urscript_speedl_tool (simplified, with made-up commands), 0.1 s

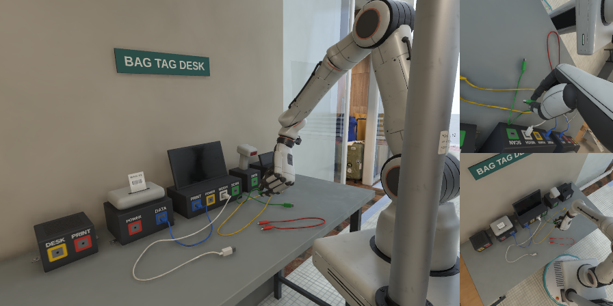R 113 346 917, -67 69 26, 32 59 -74, 0, tips 22 54 176, 26 78 178, 9 64 89, -14 61 79, -31 60 72. Base. Camera 1268, -1 20 98, 100 5 0

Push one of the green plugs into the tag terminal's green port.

speedl(in_tool([-0.003, -0.028, 0.028, 0.29, -0.92, -0.71]), a=5)
rq_move(255)
set_thumb([0.000, 0.000, 0.000])
set_index([0.000, 0.000, 0.000])
set_middle([0.000, 0.000, 0.000])
set_ring([0.000, 0.000, 0.000])
set_little([0.000, 0.000, 0.000])
set_base([0.000, 0.000, 0.00])
